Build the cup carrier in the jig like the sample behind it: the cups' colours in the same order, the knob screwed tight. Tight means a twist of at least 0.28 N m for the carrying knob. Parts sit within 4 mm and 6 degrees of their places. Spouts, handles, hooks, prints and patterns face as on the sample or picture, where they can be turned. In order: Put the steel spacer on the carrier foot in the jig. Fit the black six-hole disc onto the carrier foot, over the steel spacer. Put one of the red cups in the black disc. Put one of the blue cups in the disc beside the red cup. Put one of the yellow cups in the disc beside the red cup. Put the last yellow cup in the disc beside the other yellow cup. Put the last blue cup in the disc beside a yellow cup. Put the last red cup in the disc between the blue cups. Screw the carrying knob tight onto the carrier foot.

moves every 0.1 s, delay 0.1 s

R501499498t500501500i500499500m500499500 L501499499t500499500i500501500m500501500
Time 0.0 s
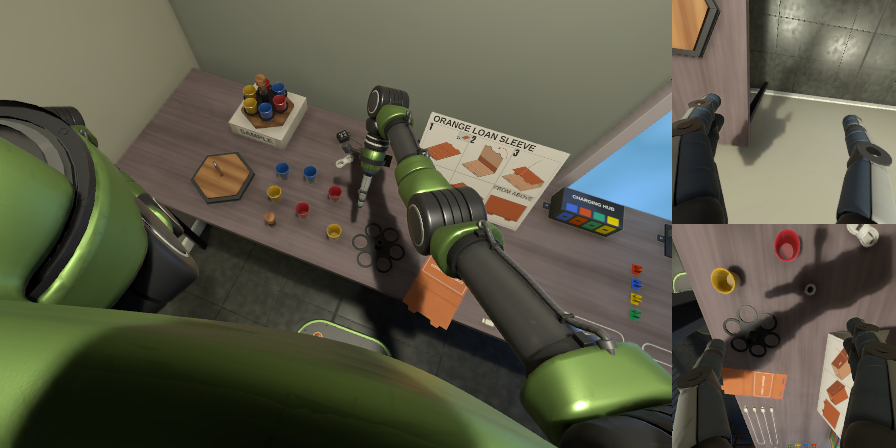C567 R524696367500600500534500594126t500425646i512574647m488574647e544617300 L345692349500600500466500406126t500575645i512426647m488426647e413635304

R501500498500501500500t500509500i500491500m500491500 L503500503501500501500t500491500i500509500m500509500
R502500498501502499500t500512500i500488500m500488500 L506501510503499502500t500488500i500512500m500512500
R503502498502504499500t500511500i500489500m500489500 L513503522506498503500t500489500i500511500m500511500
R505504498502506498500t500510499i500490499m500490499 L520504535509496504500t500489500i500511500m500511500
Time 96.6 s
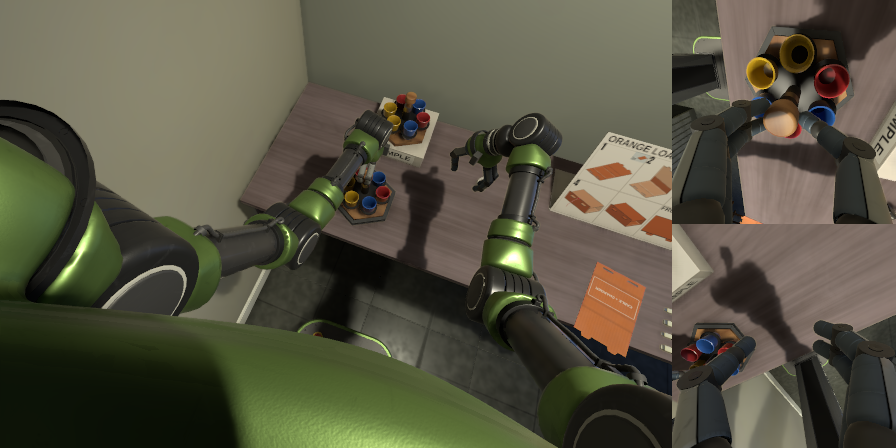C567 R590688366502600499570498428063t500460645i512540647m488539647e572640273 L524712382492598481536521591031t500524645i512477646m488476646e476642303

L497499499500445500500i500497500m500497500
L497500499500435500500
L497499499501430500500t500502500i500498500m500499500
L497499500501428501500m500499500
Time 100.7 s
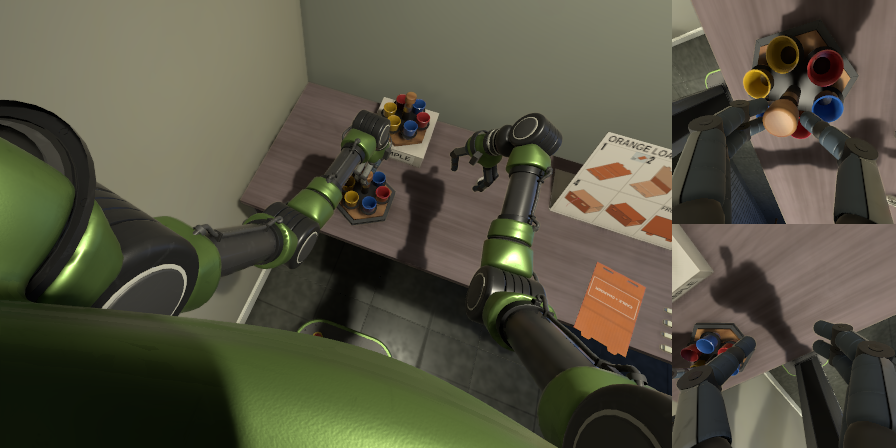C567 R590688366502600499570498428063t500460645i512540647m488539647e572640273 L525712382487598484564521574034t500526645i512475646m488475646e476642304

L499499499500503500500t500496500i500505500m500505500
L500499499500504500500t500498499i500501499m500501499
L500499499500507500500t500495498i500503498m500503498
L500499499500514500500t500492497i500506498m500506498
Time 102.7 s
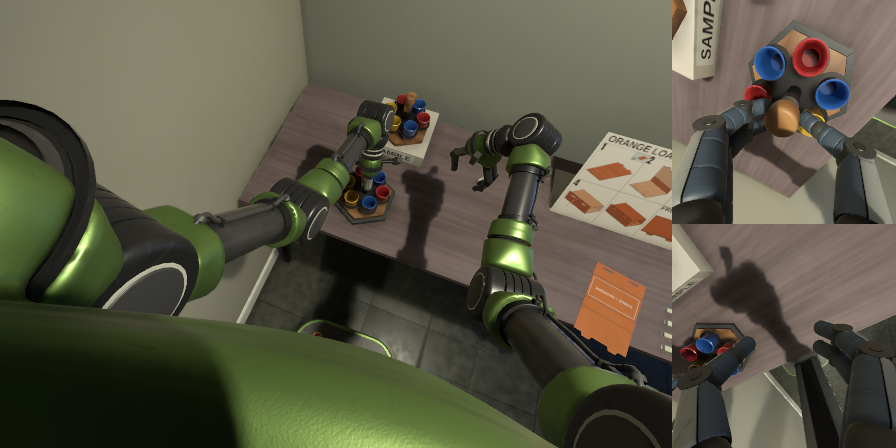C567 R590688366502600499570498428063t500460645i512540647m488539647e572640273 L524712381504598521485522404028t500524645i512478646m488478646e481634313

L498499500500573501500
L498499500500573501500
L498499501501573501500
L499499501501573501500
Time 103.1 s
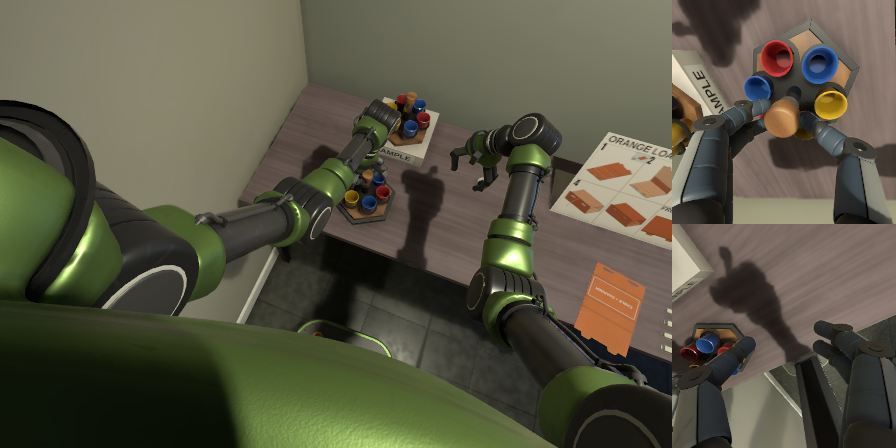C567 R590688366502600499570498428063t500460645i512540647m488539647e572640273 L524712381518598512421522443028t500524645i512478646m488479646e483634313

L499499501501573501500
L500499501501573501500
L501499501501573501500
L501499501502573501500
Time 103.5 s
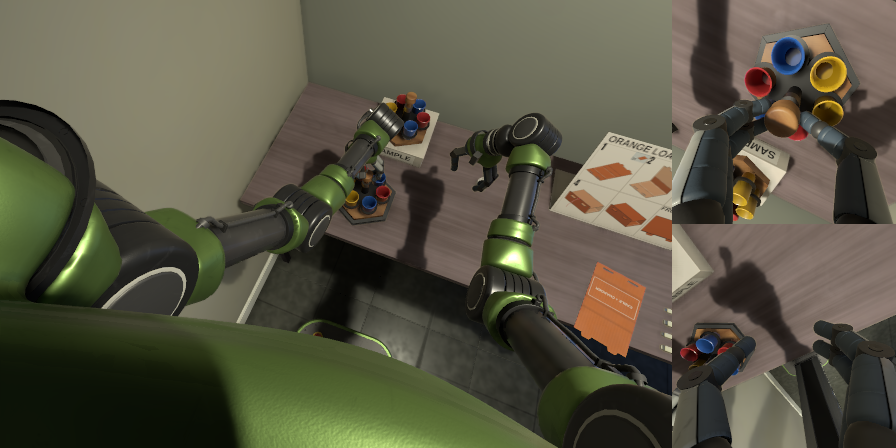C567 R590688366502600499570498428063t500460645i512540647m488539647e572640273 L524712381522598495404522517028t500524645i512478646m488479646e482636310

L501499500502574500500
L502499500502574500500
L502500500502573500500
L502500500501573500500
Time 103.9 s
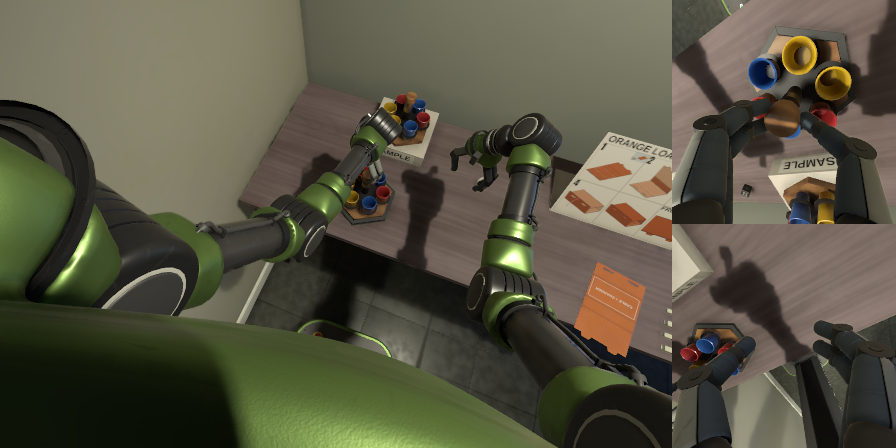C567 R590688366502600499570498428063t500460645i512540647m488539647e572640273 L524712381512598482446522581028t500524645i512479646m488479646e479639306

L502499500501570499500
L502499499501559499500
L501499499502545499500
L501499499502528499500
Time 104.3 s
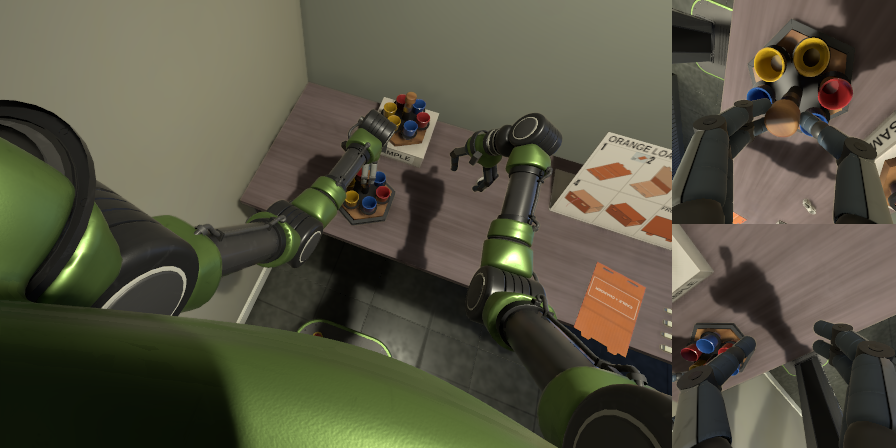C567 R590688366502600499570498428063t500460645i512540647m488539647e572640272 L524712381496598478516522596028t500524645i512479646m488479646e477641304

hold
hold
hold
hold
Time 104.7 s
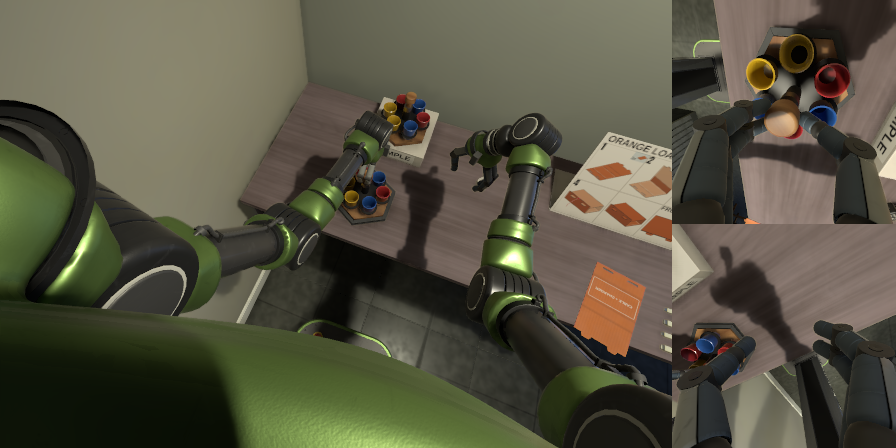C567 R590688366502600499570498428063t500460645i512540647m488539647e572640273 L524712382492598481539520590028t500524645i512478646m488479646e476642303

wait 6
L500499499500498500500t500496499i500503499m500502499
L499499499500495500500t500501500i500501500m500501500
L499499499500487500500t500502500i500499500m500499500
L499499499500477500500t500503500i500497500m500497500
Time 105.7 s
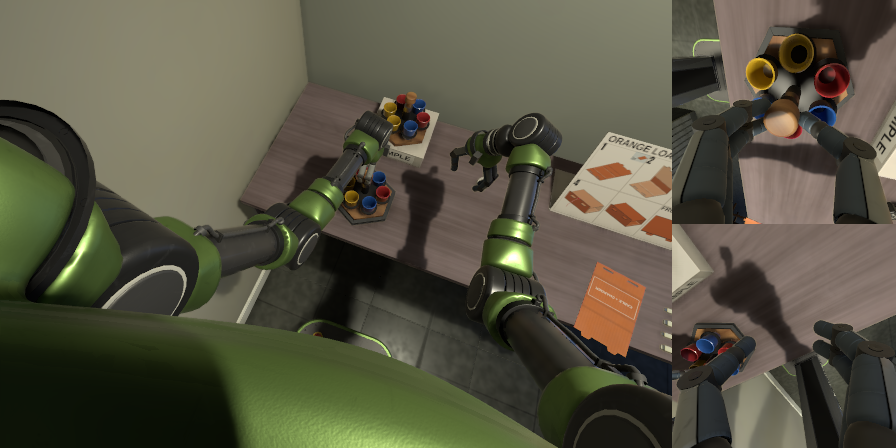C567 R590688366502600499570498428063t500460645i512540647m488539647e572640273 L525712382492598481537520590029t500524645i512478646m488478646e476642303

L498499499500460500500t500503500i500496500m500496500
L497499499500445500500t500503500i500496500
L497499499500435500500t500502500i500496500m500496500
L497499499500430500500
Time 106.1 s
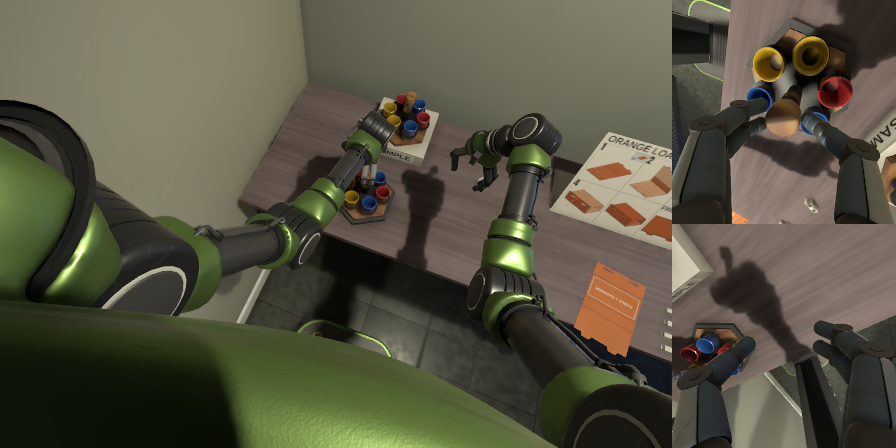C567 R590688366502600499570498428063t500460645i512540647m488539647e572640273 L524712381500598479503521598036t500528645i512474647m488474646e477641304

L498499499501428500500
L498499499501427501500
L498499498501426501500t500501501
L498499498500426501500
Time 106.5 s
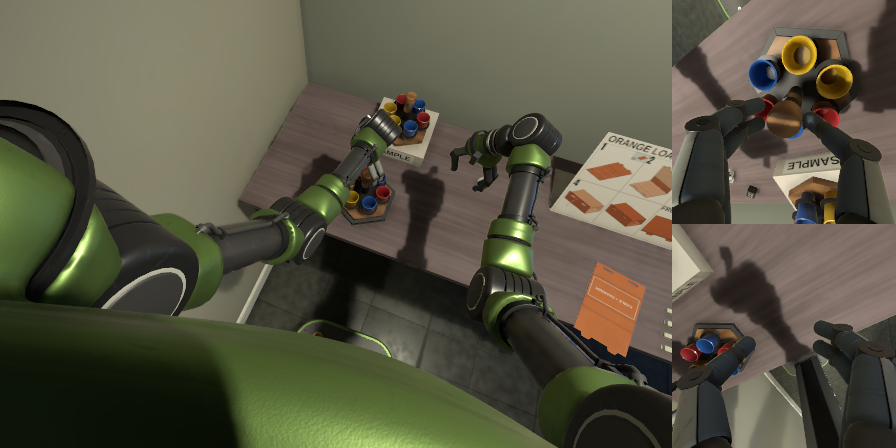C567 R590688366502600499570498428063t500460645i512540647m488539647e572640273 L524712381515598484433522571040t500529645i512471647m488472646e480639306

L498499498500427501500
L498499498500427501500
L498499498500427501500
L498499497500427501500
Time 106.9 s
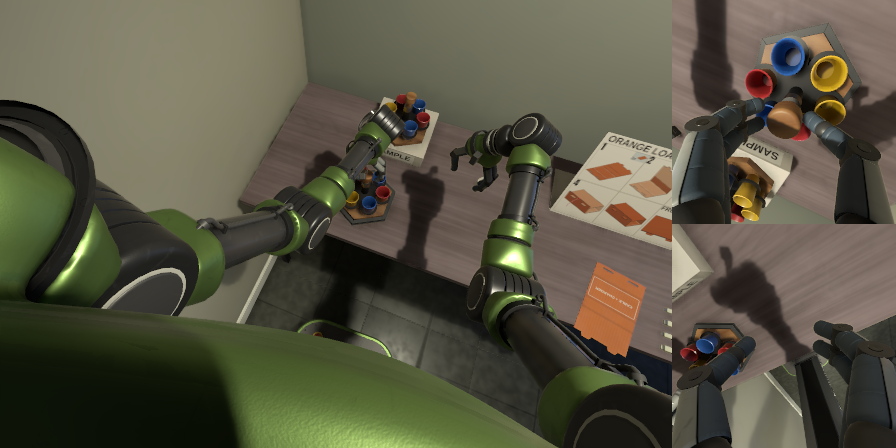C567 R590688366502600499570498428063t500460645i512540647m488539647e572640273 L524712381522598500402522501041t500530646i512471647m488472646e482636310

L499498497499427501500
L499499497499427500500
L500499498499427500500
L500499498499427500500
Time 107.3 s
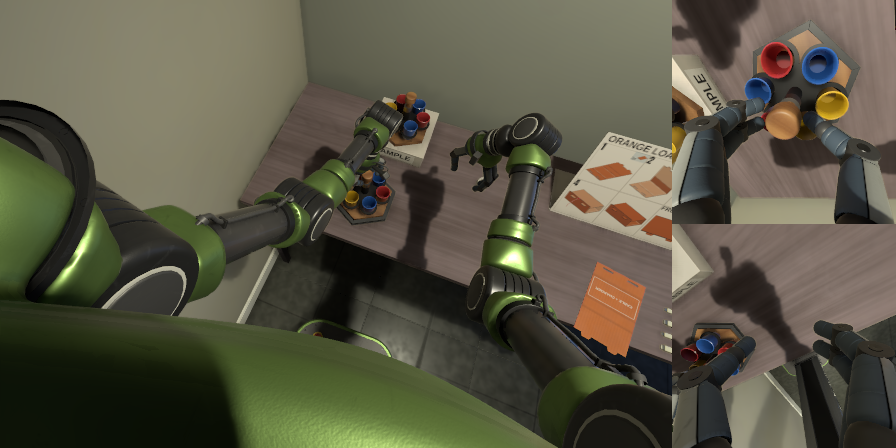C567 R590688366502600499570498428063t500460645i512540647m488539647e572640273 L524712381516598514425521437041t500530646i512471647m488472646e483634313

L500499498499427500500
L500499498499427500500
L500499498499427500500
L501498498499427500500
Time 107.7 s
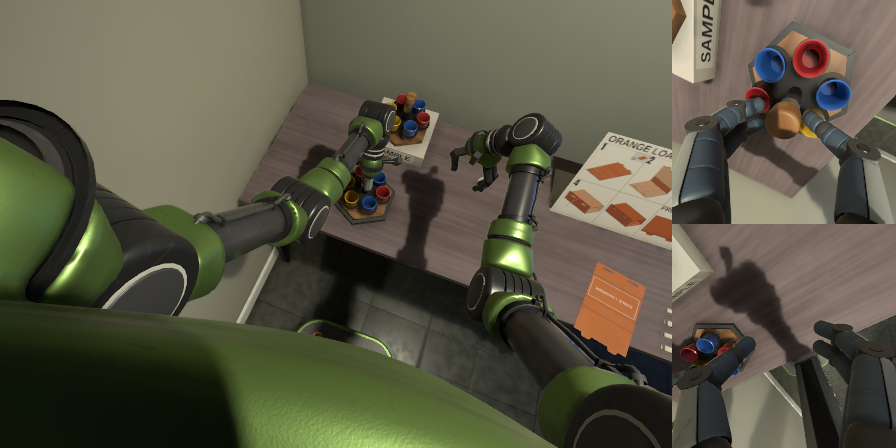C567 R590688366502600499570498428063t500460645i512540647m488539647e572640273 L525712381499598521503521402041t500530646i512471647m488472646e481634313

L501499498499426500500
L501499499500426499500
L501499500500427499500
L501499500500427499500
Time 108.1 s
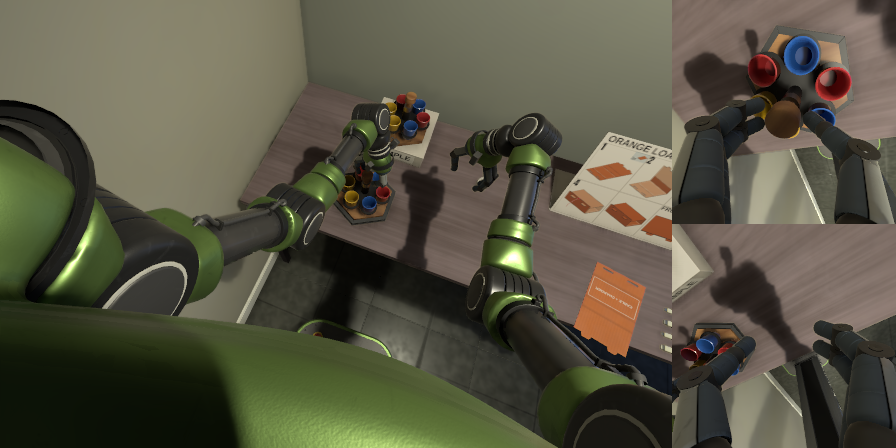C567 R590688366502600499570498428063t500460645i512540647m488539647e572640273 L525712381484598514572522434041t500530646i512471647m488472646e478637311

L501499500500427499500
L500499500500427499500
L500499500501427499500
L500499501501429499500
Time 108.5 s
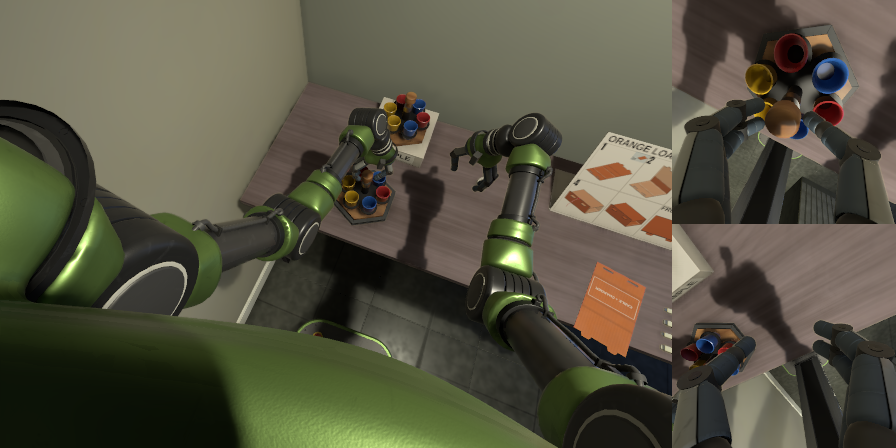C567 R590688366502600499570498428063t500460645i512540647m488539647e572640273 L524712381478598498597522507041t500530646i512471647m488472646e476640307

L500499500501441499500
L501498501501455499500
L500499500501473499500
hold
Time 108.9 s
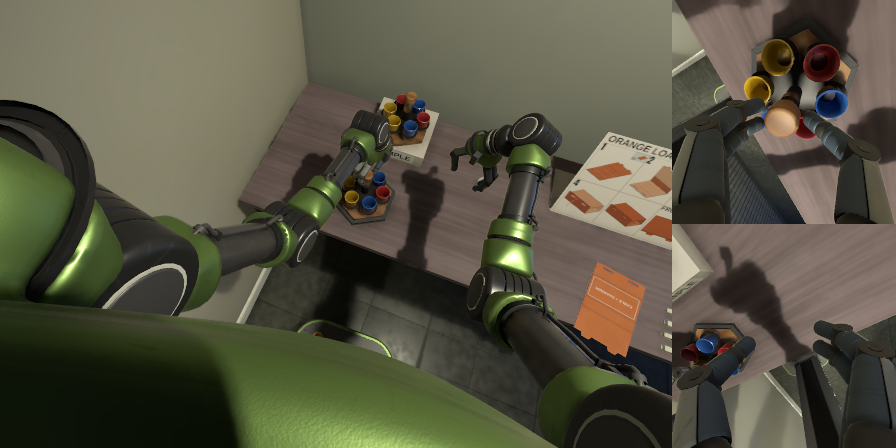C567 R590688366502600499570498428063t500460645i512540647m488539647e572640273 L525712382485598485571521567041t500530646i512471647m488472646e476641304

hold
L500499498500498500500
hold
hold
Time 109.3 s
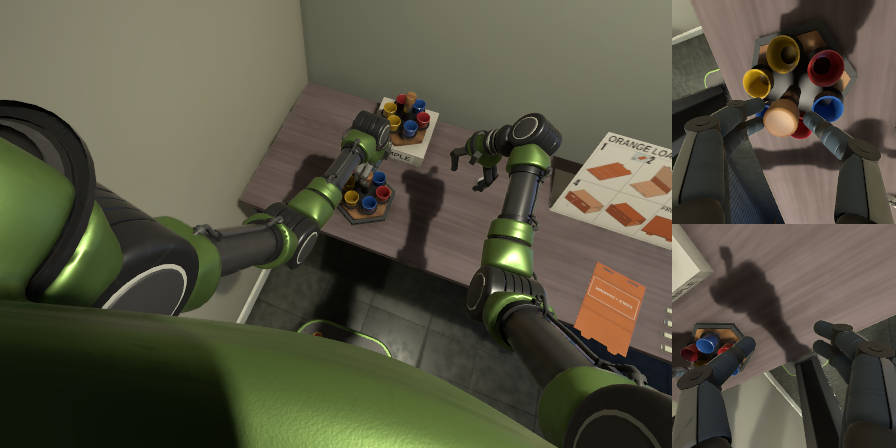C567 R590688366502600499570498428063t500460645i512540647m488539647e572640273 L525712382487598484563520575041t500530646i512471647m488472646e476642304

L499499499
Lt500495500i500504500m500504500
L499499499500501500500i500505500m500505500
L499499499500502500500t500494500i500505500
L499499499500503500500t500494500i500505500m500505500
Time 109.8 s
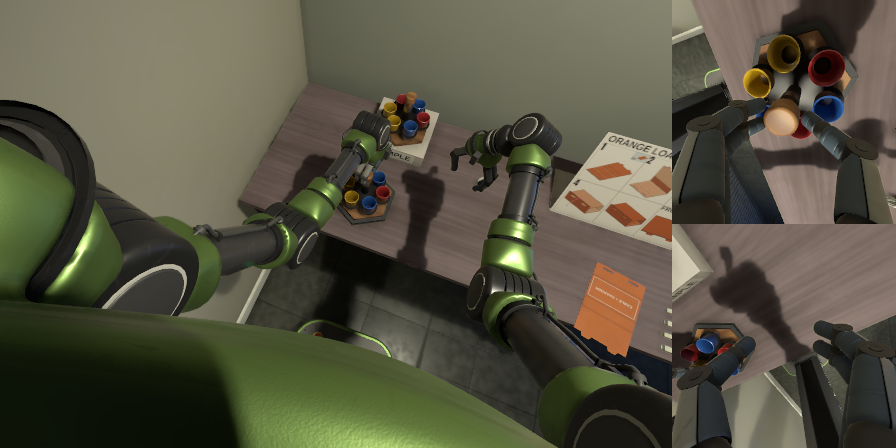C567 R590688366502600499570498428063t500460645i512540647m488539647e572640273 L525712381487598484563521575035t500526646i512474647m488474646e476642304

L499499499500503500500t500499500i500505500m500505500
L499500499500503500500i500501500
L499500499500503500500t500496499i500502500m500501500
L500500499500504500500t500492498i500504499m500502499
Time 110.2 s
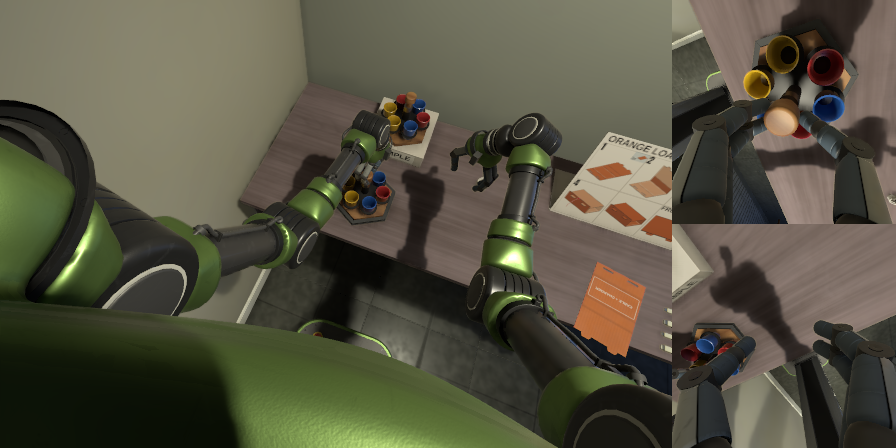C567 R590688366502600499570498428063t500460645i512540647m488539647e572640273 L525712382486598484565521573030t500525646i512477647m488478647e476642304

L500499499500507500500t500488496i500506498m500505498
L500499498500514500500i500507498m500506498
L499499498500523500500t500490497i500508498
L499499497500539500500
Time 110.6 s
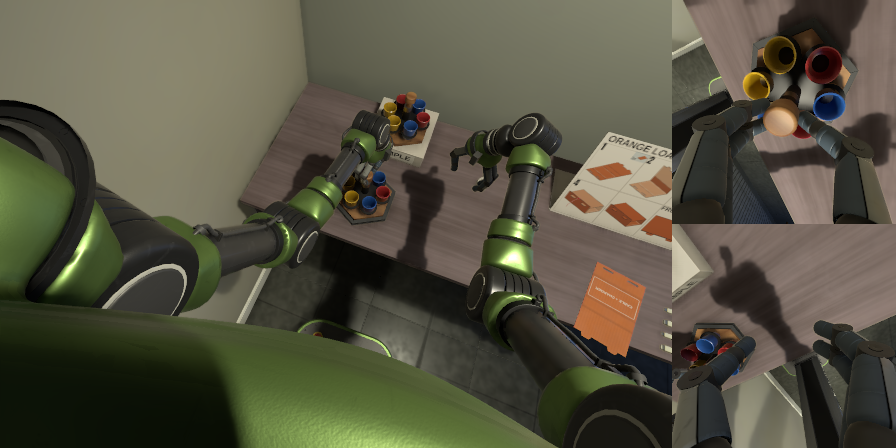C567 R590688366502600499570498428063t500460645i512540647m488539647e572640273 L525712381485598485570521568028t500523645i512477647m488478646e476641304

L500499497500554500500
L500499497500565500500m500506498
L500499497500570499500
L500499497500572499500
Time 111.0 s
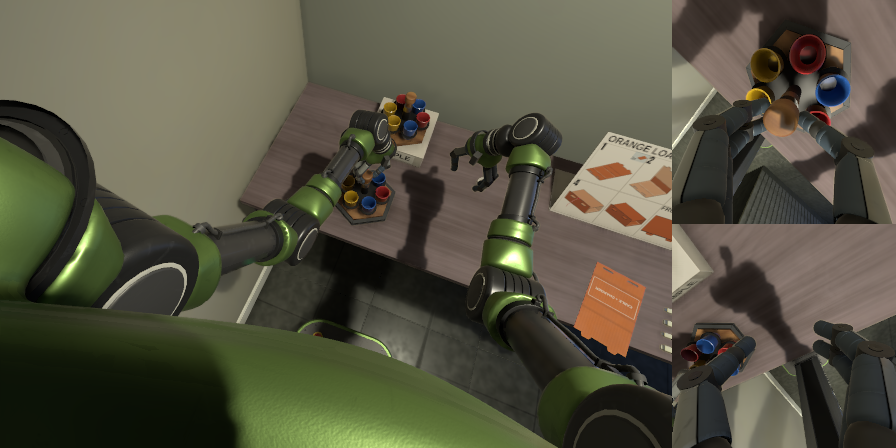C567 R590688366502600499570498428063t500460645i512540647m488539647e572640273 L525712381479598494594522526028t500523645i512477647m488478646e476641306

L499499497499573499500
L499499498499573499500
L499499498499573499500
L499499498499573499500
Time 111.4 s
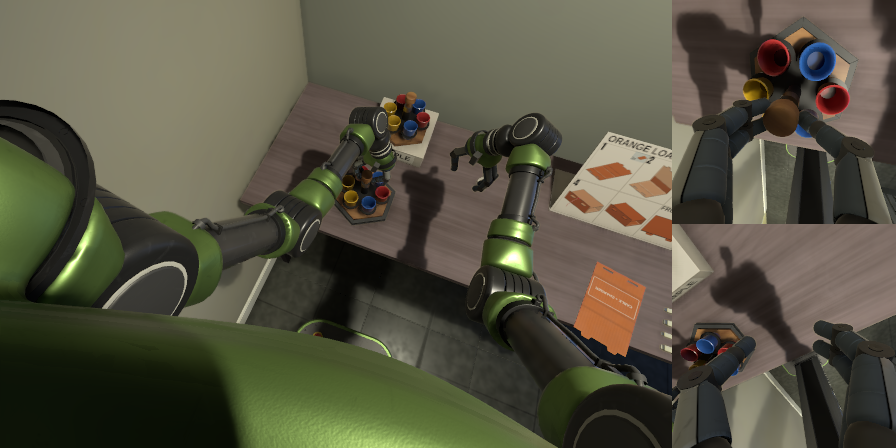C567 R590688366502600499570498428063t500460645i512540647m488539647e572640273 L524712381481598511584522451028t500523645i512477647m488478646e477638309

L499499498499573500500
L498499499499573500500
L498499499499573501500
L498499499499573501500
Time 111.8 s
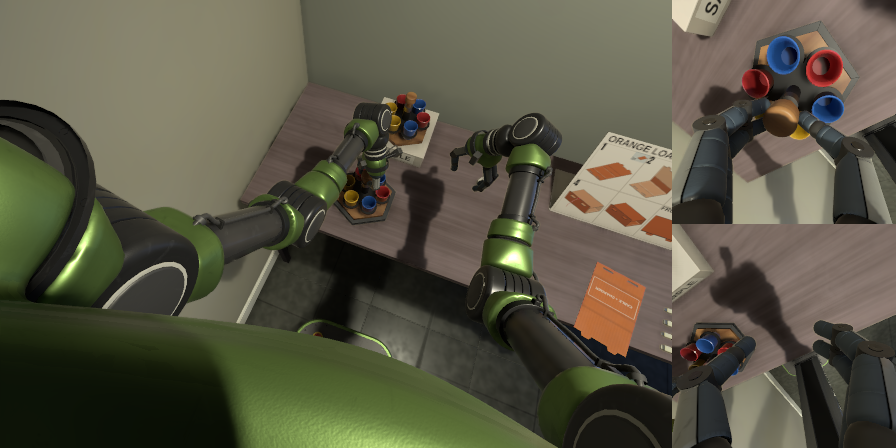C567 R590688367502600499570498428063t500460645i512540647m488539647e572640273 L524712381495598521524521405028t500523645i512477647m488478646e480635313

L498499500500573501500
L499499500500573501500
L499499500500573501500
L499499501500573501500
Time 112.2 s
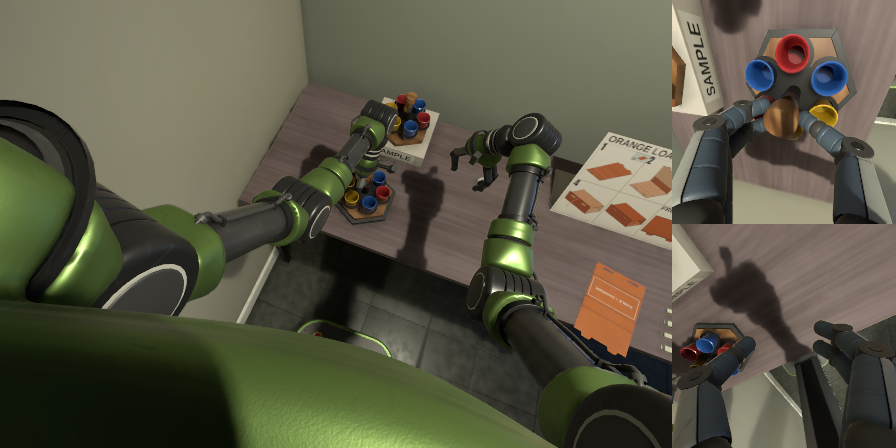C567 R590688366502600499570498428063t500460645i512540647m488539647e572640273 L524712381512598518449521417028t500523645i512478647m488478646e482634314

L500499501500573501500
L500499501500573501500
L501499501501574501500
L501499501501574501500
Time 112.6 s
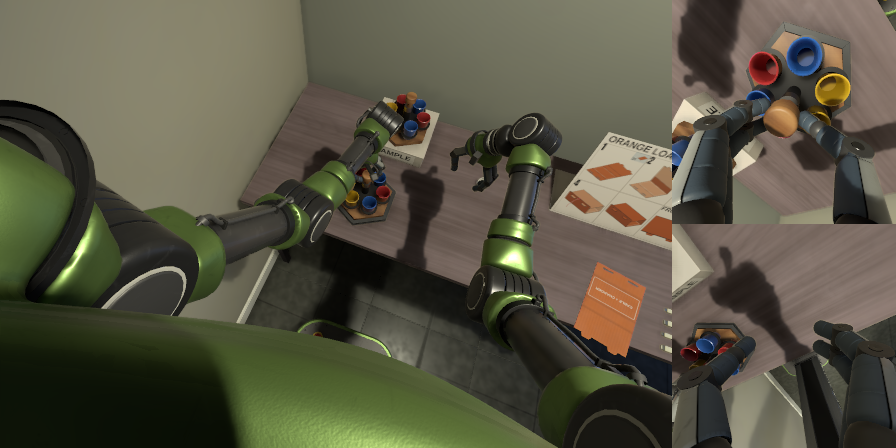C567 R590688366502600499570498428063t500460645i512540647m488539647e572640273 L524712381521598504405521478028t500523645i512478647m488478646e483635312

L501499501501574500500
L502499500501573500500
L502499500501573500500
L502499500502573500500
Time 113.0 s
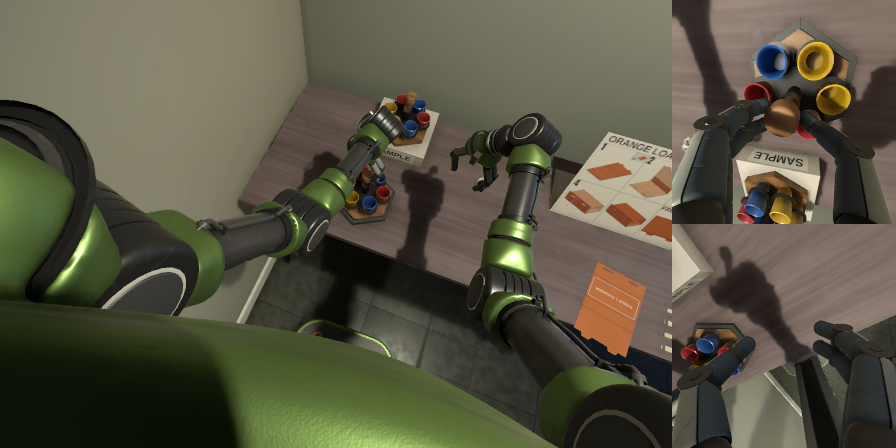C567 R590688366502600499570498428063t500460645i512540647m488539647e572640273 L524712381518598487418522553028t500523645i512478647m488479646e481638308

L503499499502573500500
L503499499502573499500
L503499499501571499500
L502499499501560499500
